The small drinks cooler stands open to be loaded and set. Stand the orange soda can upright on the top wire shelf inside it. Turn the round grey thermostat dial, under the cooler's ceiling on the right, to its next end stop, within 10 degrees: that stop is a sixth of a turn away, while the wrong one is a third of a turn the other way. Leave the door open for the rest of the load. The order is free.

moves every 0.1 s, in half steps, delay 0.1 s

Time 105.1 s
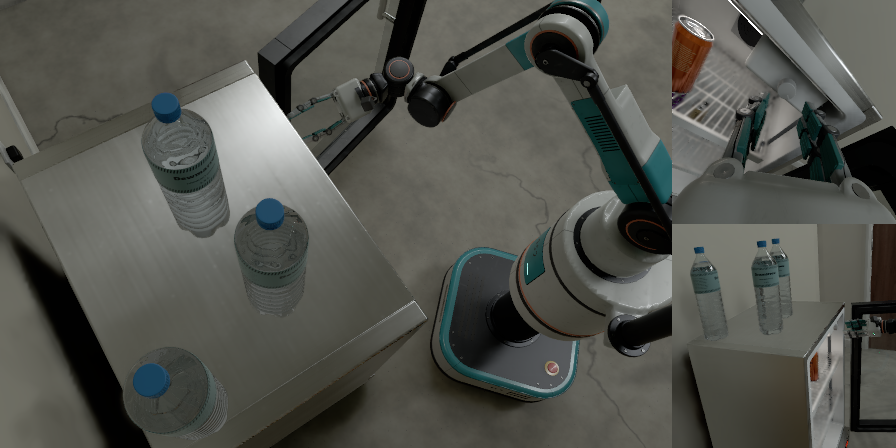C567 R504771423413517454452450572050e614674411

hold
hold
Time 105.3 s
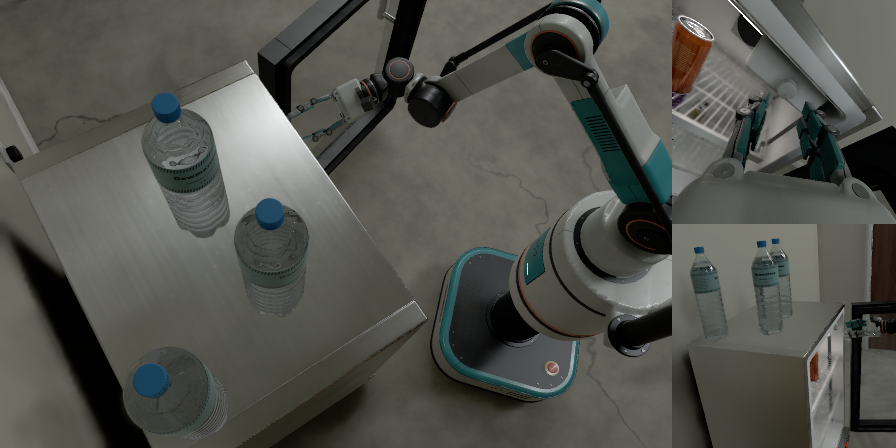C567 R504771423413517454452450572050e614674411

R501498497
hold
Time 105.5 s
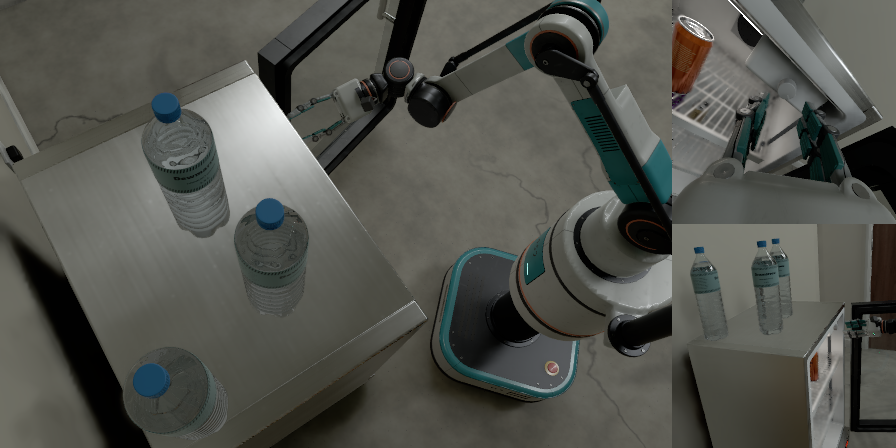C567 R504771423413517454452450572050e614674411

hold
hold
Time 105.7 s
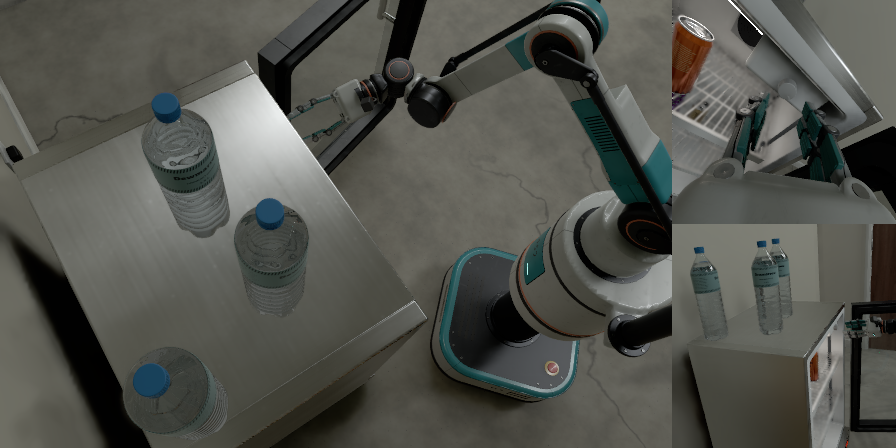C567 R504771423413517454452450572050e614674410

R491498491498498505500
R479498483497496508497
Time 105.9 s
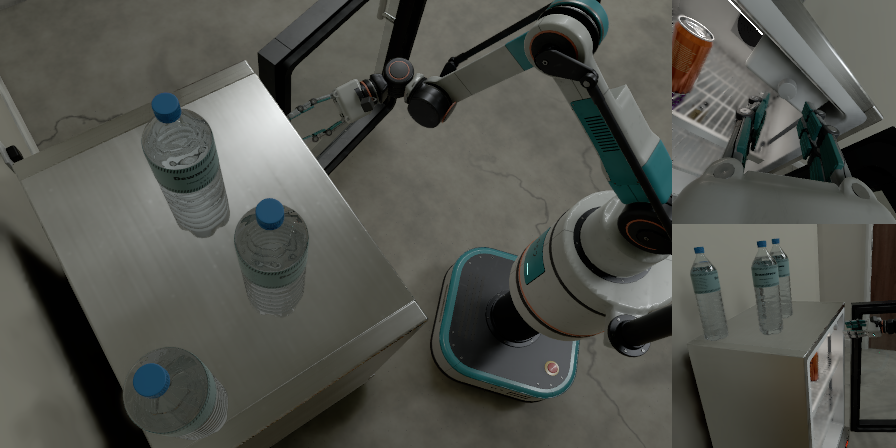C567 R504771423413516453452450572050e614674410

R471500480495494509500
R471498480493494510500
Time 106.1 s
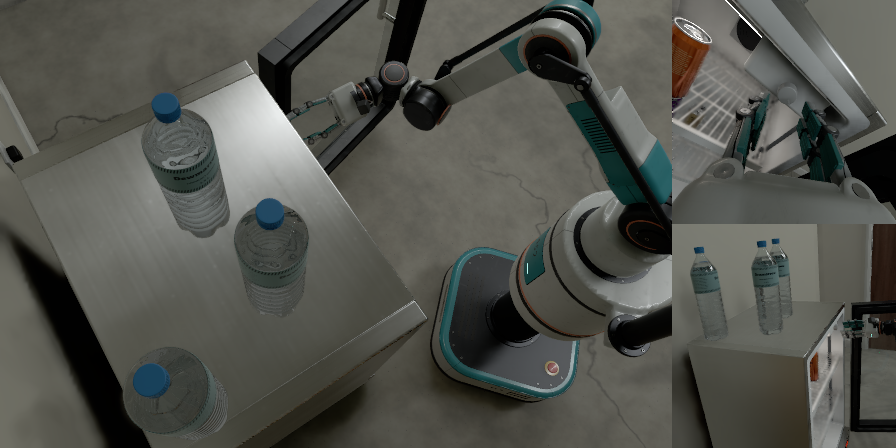C567 R501771421413513452452450572047e612676410

R474498481
R478498482499498503500
